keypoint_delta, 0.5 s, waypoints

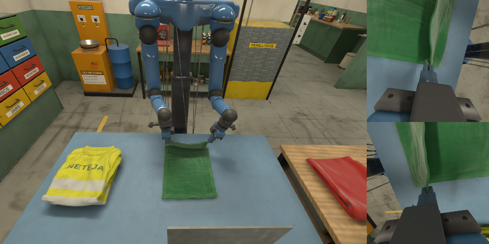R -63 777 729, 5 99 9, 4 9 -99, 4. L 203 764 734, -32 94 7, -4 -9 100, 2. Base. Camera 1690, 3 65 76, 100 -5 0

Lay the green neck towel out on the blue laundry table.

R502551428499491537499500529 L506560422494491527494495536 B500500500
